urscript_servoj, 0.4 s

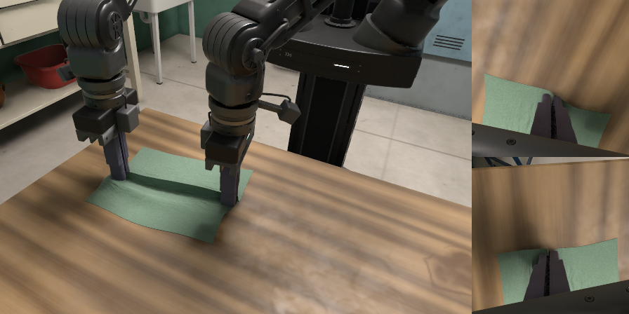R joints 11 65 16 55 -39 65 -86, 668 -220 765, 1 0 -100, -98 -17 -1, 3. L joints -20 72 -4 53 -17 62 -52, 631 -14 765, 0 0 -100, 98 18 0, 3. Torso joints 517. Camera 1018 168 1174, -73 -33 -60, -44 90 4
servoj([0.1887, 1.1294, 0.2838, 0.9616, -0.6780, 1.1286, -1.4993]) # right
rq_move(249) # right
servoj([-0.3550, 1.2637, -0.0781, 0.9286, -0.2943, 1.0800, -0.9062]) # left
rq_move(248) # left
set_torso([0.517])

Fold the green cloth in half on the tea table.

servoj([0.1792, 1.0301, 0.2968, 1.0162, -0.6614, 1.1612, -1.4933]) # right
rq_move(244) # right
servoj([-0.3889, 1.1588, -0.0814, 0.9988, -0.3023, 1.1027, -0.8877]) # left
rq_move(241) # left
